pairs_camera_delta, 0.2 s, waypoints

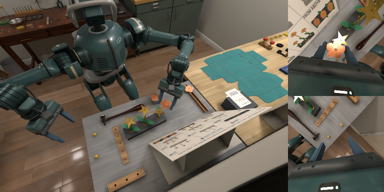R -303 132 541, 37 62 69, -20 78 -59, 74. L 106 41 679, -20 82 53, -83 -43 35, 57. Base. Camera 694, -2 -61 -79

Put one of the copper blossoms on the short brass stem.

R: position x=+0 y=+0 z=+0 | L: position x=-30 y=+19 z=-6 rotation rx=-1.2 ry=+2.9 rz=+4.3 grip=-9
